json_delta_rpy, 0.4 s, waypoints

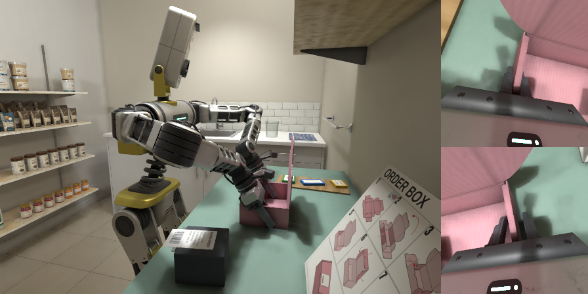R 466 -117 25, 56 4 -83, 6 -100 0, 34. L 451 106 22, 55 4 -83, 6 -100 0, 9. Base. Camera 539 -848 405, -30 93 -20, 95 31 0

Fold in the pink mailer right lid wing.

{"right": {"position": {"x": -8.2, "y": 1.5, "z": 63.8}, "rotation": {"roll": 0.2, "pitch": -0.5, "yaw": 0.0}}, "left": {"position": {"x": 0.7, "y": -0.2, "z": -1.9}, "rotation": {"roll": -0.1, "pitch": -1.0, "yaw": 0.5}, "grip": 0.04}, "base": {"forward": -0.1, "left": 0.0, "turn_left": 0.0}}
